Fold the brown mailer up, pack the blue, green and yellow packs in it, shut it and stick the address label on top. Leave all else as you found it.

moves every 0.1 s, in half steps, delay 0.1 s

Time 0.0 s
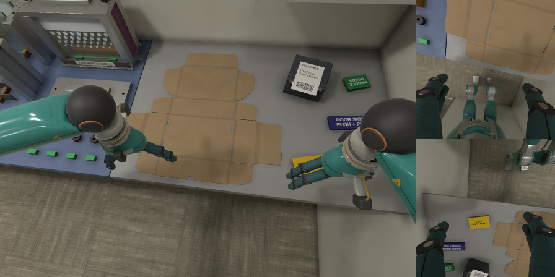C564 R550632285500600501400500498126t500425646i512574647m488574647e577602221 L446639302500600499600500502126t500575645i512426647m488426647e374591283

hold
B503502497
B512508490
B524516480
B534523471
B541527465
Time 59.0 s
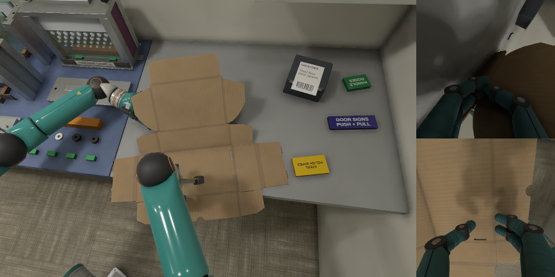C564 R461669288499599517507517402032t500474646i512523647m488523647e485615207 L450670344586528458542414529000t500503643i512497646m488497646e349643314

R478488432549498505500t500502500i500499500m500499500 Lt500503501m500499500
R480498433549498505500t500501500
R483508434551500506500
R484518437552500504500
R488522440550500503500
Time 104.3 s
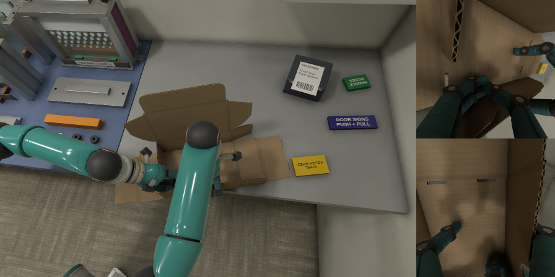C564 R486675302501600494512494401084t500449645i512550647m488550647e465619234 L464675296559581501579442521000t500504645i512495646m488496646e357628314

L469502527492470497500t500505501i500495501m500495501
L445502535492468497500t500519501i500483501m500480501
L428502536497472497500t500529501i500478501m500475501
L418500526t500524500i500475500m500478500
L418498509507500505500t500517499i500482499m500483499e431484526
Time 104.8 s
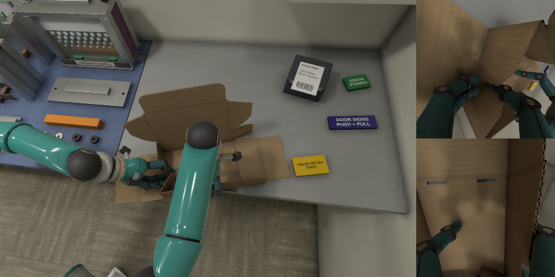C564 R486675302501600494512494401084t500449645i512550647m488550647e465619234 L447674303560579512570441540037t500529646i512476647m488474647e342630321

L425496490524516515500t500508499i500487499
L439490474542530524500i500490500
L447484464554540532500i500496500
L452482461558544540500i500500501
L454482458558546546500i500502500e560436486
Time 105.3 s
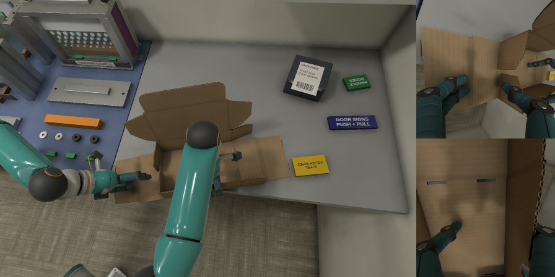C564 R486675302501600494512494401084t500449645i512550647m488550647e465619234 L429671296547583529588452496057t500537645i512462646m488464646e342619323

L454482458554548549500e565434479
L455490460549544554500e570444472
L455500465543540558500
L460512469536538564500e578456454
L468526471531536567500e583438441
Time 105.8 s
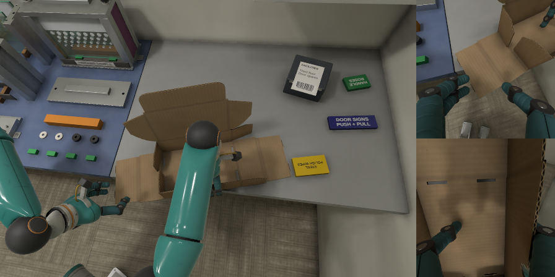C564 R486675302501600494512494401084t500449645i512550647m488550647e465619234 L415670285517583554582518446056t500537645i512464646m488464646e360604314

L488548481526538565500e585454431
L505562491520538562500
L509552503513528545500
L505534515508518526500
L502516529502508511500
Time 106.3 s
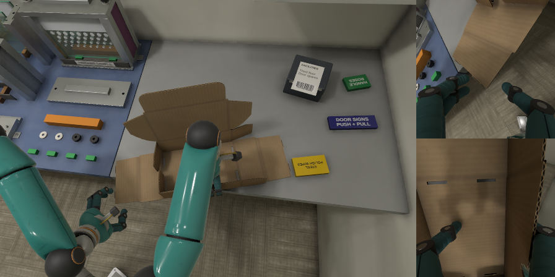C564 R486675302501600494512494401084t500449645i512550647m488549647e465619234 L414681285498577564550556434056t500537645i512464646m488464646e376602302

L499506538499502502500
L496496535498496493500
L494490523500492483500
L494476511498482463500
L491464501496472446500
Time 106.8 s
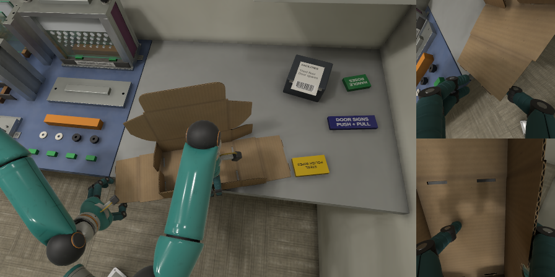C564 R486675302501600494512494401084t500449645i512550647m488549647e465619234 L412679291505577563562547437057t500538645i512464646m488464646e369600307

L494466500494468434500
L502474501489470430500t500499500
L509478499483474430500
L513480498479476429500t500498500
L523480500476480432500e453524530
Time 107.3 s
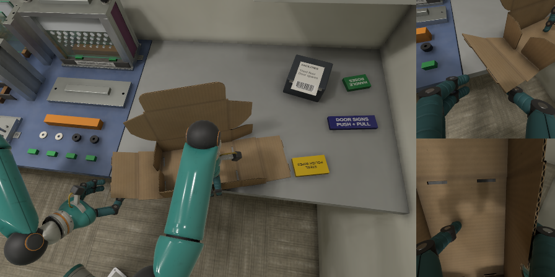C564 R486675302501600494512494401084t500449645i512550647m488549647e465619234 L414670289541570559589481459057t500538645i512464646m488464646e357603316

L535476504474484437500t500498500e458520523
L542470513481490453500
L545468523492494469500
L545470533500494487500
L538476541506494500500
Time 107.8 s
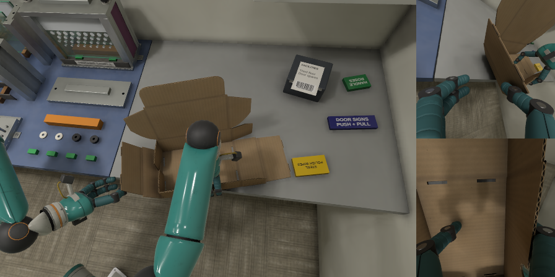C564 R486675302501600494512494401084t500449645i512550647m488549647e465619234 L425661295557559557582451470054t500535645i512464646m488464646e350605320

L529482538509496505500t500501500
L521488531507496505500
L511494517503498503500t500502500
L506500506
Lt500503500
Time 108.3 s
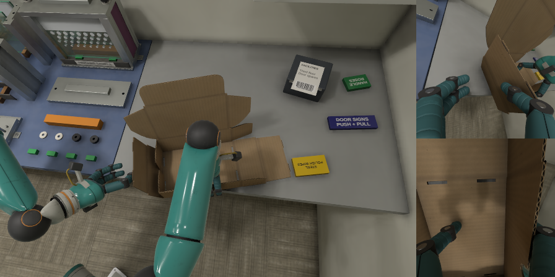C564 R486675302501600494512494401084t500449645i512550647m488549647e465619234 L429658300554559561584454470055t500536645i512464646m488464646e350602319

hold
L503502503
L509500512501498503500
L515496524502496505500
L525492537503492510500e514482490
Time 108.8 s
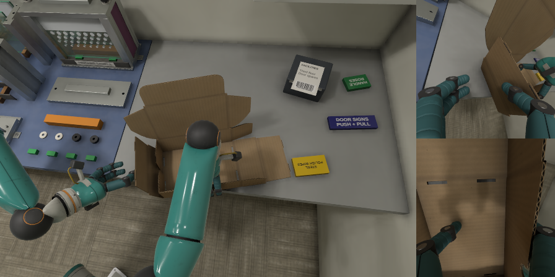C564 R486675302501600494512494401084t500449645i512550647m488549647e465619234 L431658304551559562586457471056t500537645i512464646m488464646e351602319

L532490546504488512500t500502501
L539490546503486514500
L543492539503484516500
L549498528502482518500t500501500
L556504520501482520500
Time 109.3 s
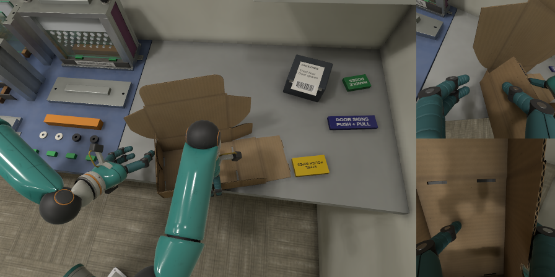C564 R486675302501600494512494401084t500448645i512550647m488549647e465619234 L441656314532564570594472483055t500536645i512464646m488464646e361599313

L560514517498478523500t500502500
L555524513496474524500
L543532509493474525500
L531536507491476524500t500503500
L519540505489482517500
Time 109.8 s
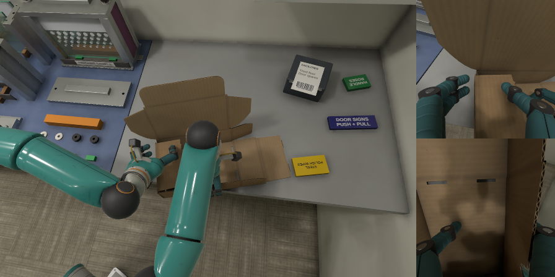C564 R486675302501600494512494401084t500448645i512550647m488549647e465619234 L451662316502571571600492505056t500537645i512464646m488464646e381605297

L509538503489488513500
L505536504488492509500
L503534503489496502500
L501528504491498501500t500500501
L501520504493498502500
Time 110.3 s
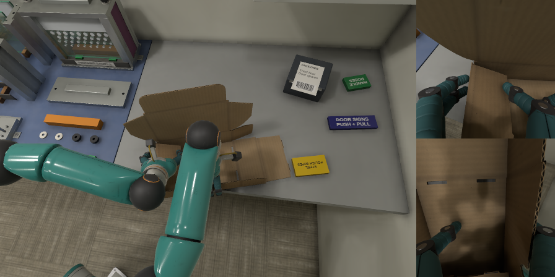C564 R486675302501600494512494401084t500448645i512550647m488549647e465619234 L452670316493577563599499512058t500539645i512464646m488464646e384611293

hold
L501506503t500499500
hold
Lt500498500
Lt500499500i500504500m500504500
L501506503497500501500i500505500m500505500
L501510503i500505500
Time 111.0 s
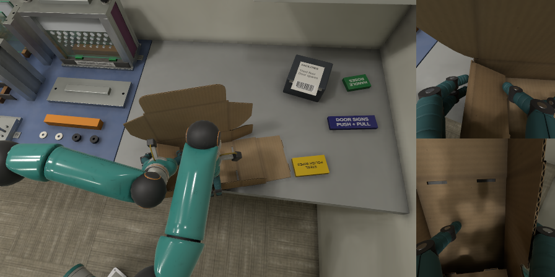C564 R486675302501600494512494401084t500448645i512550647m488549647e465619234 L452672316492579561599500513055t500539646i512467646m488467646e384611293

L499512502496500501500i500505500m500505500
L499514502494500500500i500505500m500505500
L499514502i500505500m500505500
L499514502496500501500t500494499i500503500m500503500
L499512502t500483497i500510498m500510498
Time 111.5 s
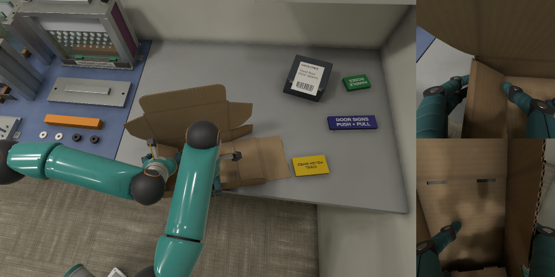C564 R486675302501600494512494401084t500448645i512550647m488549647e465619234 L451674316492581558599500513049t500538646i512472647m488471647e383612294

L499508502t500474493i500517495m500517495
L499506502498500499500t500475492i500519494m500519494
L500504500t500479493i500524493m500524493
L502502501i500523493m500523493
L504502499t500488497i500522493m500522493
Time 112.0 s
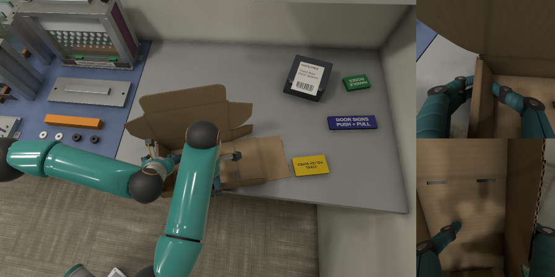C564 R486675302501600494512494401084t500448645i512550647m488549647e465619234 L449675316492582557599500513019t500517641i512481645m488481645e382613296

L502502501m500521492
L502504501
L500504500t500486495
L500504500
L500504500501500498500
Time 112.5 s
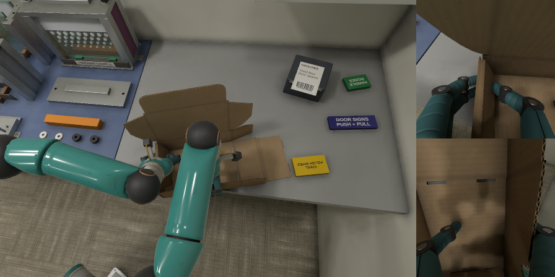C564 R486675302501600494512494401084t500448645i512550647m488549647e465619234 L448675316493582557599499513018t500518643i512484645m488483645e381612297

L498504499499500496500
L499504502501500492500
L499504502502500490500
L500504500500500487500
L500504500500500487500t500483493i500516493m500516493
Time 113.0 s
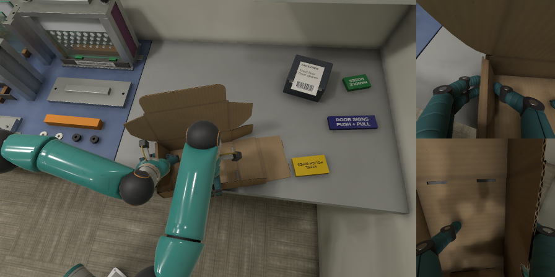C564 R486675302501600494512494401084t500448645i512550647m488549647e465619234 L448675315500581559599492512018t500520643i512485645m488484645e377612301

L500504500502500490500t500480492i500518492m500519492
L502504501500498494500
L502502501499498496500
hold
Li500516494m500518493
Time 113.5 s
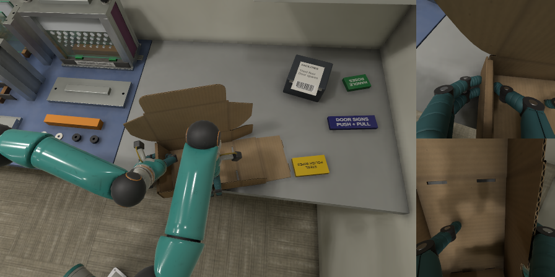C564 R486675302501600494512494401084t500448645i512550647m488549647e465619234 L448675315506580559598484512017t500520644i512487645m488485645e375612303

hold
hold
hold
hold
hold
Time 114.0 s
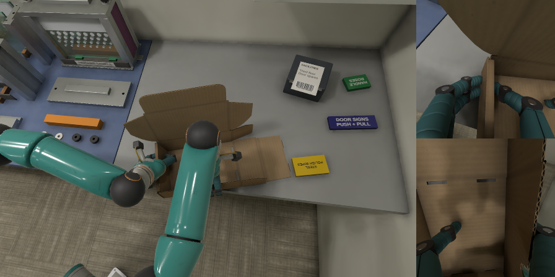C564 R486675302501600494512494401084t500448645i512550647m488549647e465619234 L447675315505580559598484513013t500517643i512488645m488486645e375612303

hold
Lt500485493i500515492m500518492
hold
hold
hold
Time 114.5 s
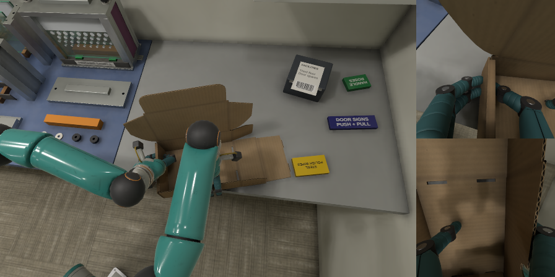C564 R486675302501600494512494401084t500448645i512550647m488549647e465619234 L447675315505580559598485513010t500515643i512489644m488487645e375612303

hold
hold
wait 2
Lt500487494i500514493
L508502501
hold
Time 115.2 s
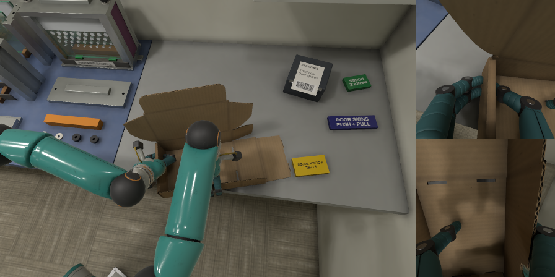C564 R486675302501600494512494401084t500448645i512550647m488549647e465619234 L447675315505581559598485513009t500515642i512489644m488487644e375612303

hold
L508502501502500501500t500491497i500511495m500513495
L508502501503500503500t500494498i500509496m500511496
L508502501507500505500t500496499i500508497
L508502501511500506500t500497500i500507497m500510496
L508502501512500509500t500498500i500507497m500509496
L508502501514500509500t500499500i500506497m500508497
